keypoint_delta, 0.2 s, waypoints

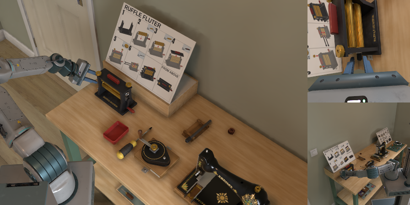R -269 1222 1217, 70 67 26, -48 71 -52, 26. Base. Camera 1305, 0 75 66, 100 0 0

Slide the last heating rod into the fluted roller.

R492466491501499500501499499 B500500500
